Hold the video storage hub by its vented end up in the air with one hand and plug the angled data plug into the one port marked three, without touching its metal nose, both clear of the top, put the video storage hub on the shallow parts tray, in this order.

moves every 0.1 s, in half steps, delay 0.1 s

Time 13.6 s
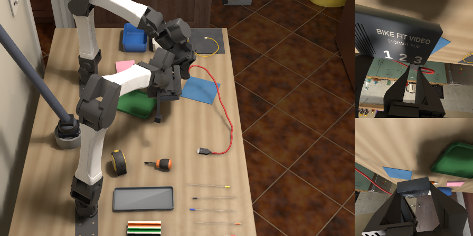C548 R499822570519573565403525501070 L513817590562579496512495599020

R544450515517508484500 L464508508504498513500
R554446515517512481500 L458512509504498515500
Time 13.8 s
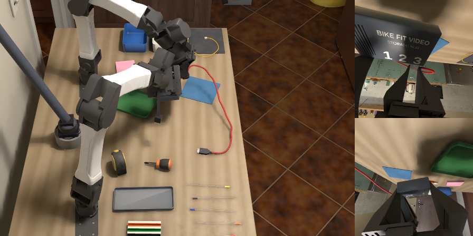C548 R499822570519573566403525501070 L512817591561579497512495599020

R561442514518512479500 L454514511505498517500
R561440514 L454514511505498519500
R561440514518512479500
hold
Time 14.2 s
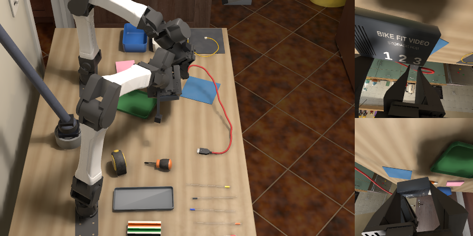C548 R499822570520573565403525501070 L512818591561580497512495599020

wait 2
R600428494517530468500 L418536521511500532500
R644412475517548456500 L379556533516502549500
R683384459523566443500 L336572546523502569500
R724352443530582430500 L292584557528504588500
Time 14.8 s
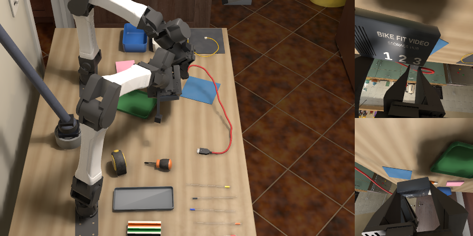C548 R499822570520573565403525501070 L512818591560580497512494599020

R759318427536598417500 L248592564531504606500
R788288413542612405500 L211596572537506624500
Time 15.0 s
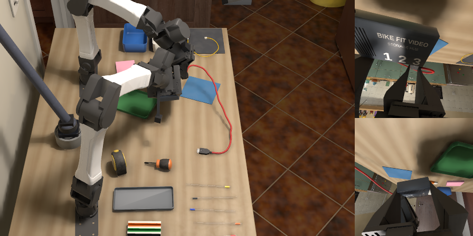C548 R500822570521573565403526502070 L511818591560580497512494599020

R797274407545616400500 L196598576538506630500
hold
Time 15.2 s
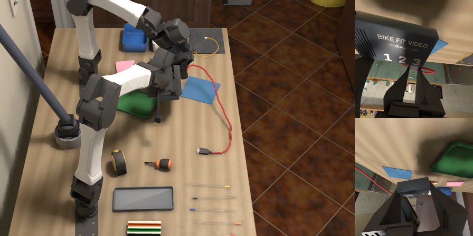C548 R500822570522573565403526503070 L510818591559580497512494599020

R759308429538598415500 L246590568533504609500
R717350450530578430500 L296580556527502585500
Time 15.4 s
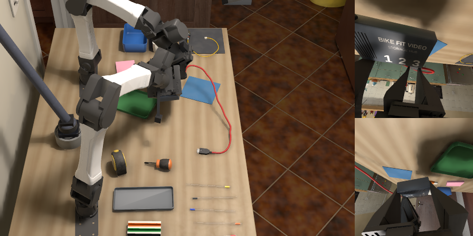C548 R501822569522573565404526503070 L509819591559581498512494599020

R669388469523560447500 L349562544523502560500
R620424487516540462500 L398546532516500539500
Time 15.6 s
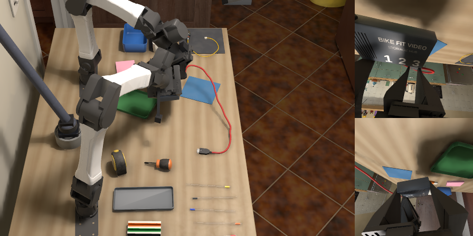C548 R501822570522573565404527503070 L509819591559580498512494599020

R570444507516522476500 L445522515509500520500
R524460524514502488500 L486498502502498500500
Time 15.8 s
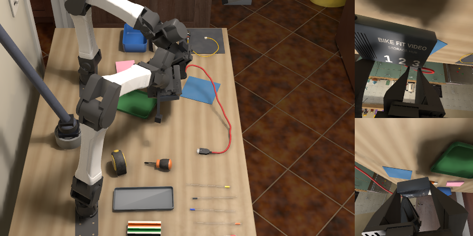C548 R500822570521573565404526502070 L509818591561579498512494599020

R490476527510492500500 L515478496498498486500
R465488527509484508500 L534460491494498475500
R461492526507484509500 L536458492494498475500
R468490525507486507500 L532460493496498477500
R495480519510494500500 L517474495496498485500
R515470519511500494500 L500488498499500494500
R519468517513502492500 L496490499499500496500
R519466517
hold
hold
R515468521
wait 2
L498490500499500496516
hold
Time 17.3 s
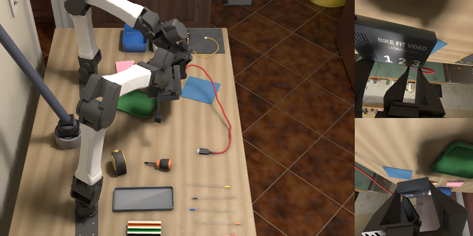C548 R498822571519573566403525500070 L510818591562578498511494599020

hold
hold
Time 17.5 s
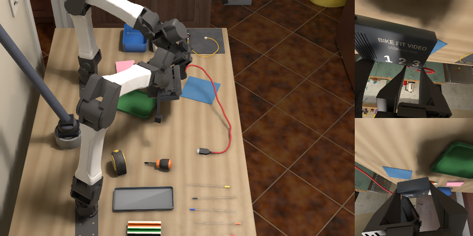C548 R498822571519573566403525500070 L510818591563578498511494599036

L496486499501500496500
R515466521 L492480501500500500500
L489470502500502500500
L487458506500506502500
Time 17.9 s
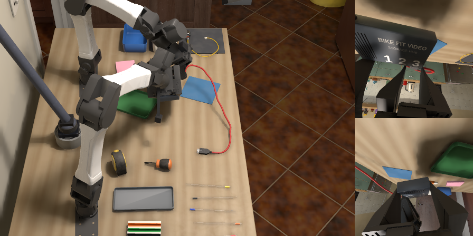C548 R499822571519573566403525500070 L510818591562578498511494599036

R513468518511498494500 L490444515498508500500
R510472514509496493500 L491432529496510497500
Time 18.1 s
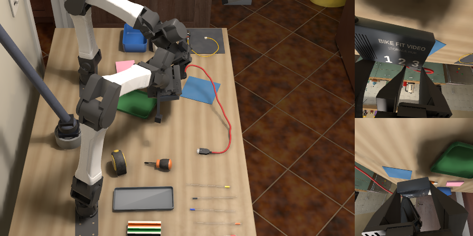C548 R498822571519573566403525500070 L509817591561579498511494599036

R498480514503486496500 L483434552
R483488516496472499500 L468448582496504497500
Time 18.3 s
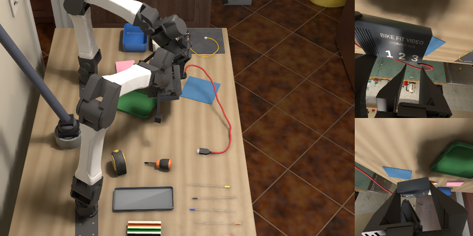C548 R498822570519573566403525500070 L509814593562579497513495599036

R468492519490454500500 L449464603496500499500
R459490528485438504500 L428480620494494499500
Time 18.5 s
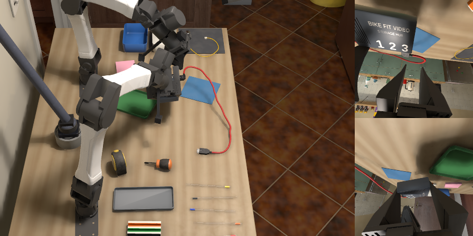C548 R497823569516575564403524495070 L508810599563578497511495599036

R451486537487426504500 L406498627496490499539
R441486539487416508500 L388516626496486501500
